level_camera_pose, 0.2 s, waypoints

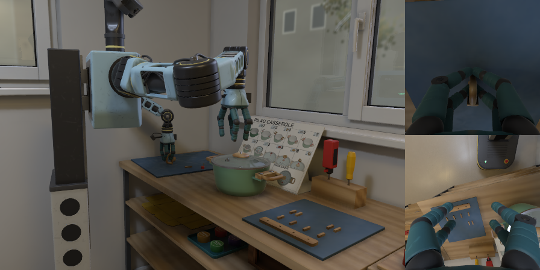R 94 156 972, 0 100 0, -37 0 93, 65, tips 19 -41 131, 19 40 131, -19 40 131, -19 -40 131. L -178 400 1676, 0 100 0, -46 0 89, 0, tips 19 6 131, 19 -7 130, -19 -6 130, -19 7 131. Base. Camera 446, 0 16 99, 100 -1 0
R524539493500600500463500593065t500500500i500500500m500500500r500500500 L456600669500600500454500589000t500500500i500500500m500500500r500500500 B500500500

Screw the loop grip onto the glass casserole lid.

L457600670500600500454500589000t500498499i500503499m500504498r500496498
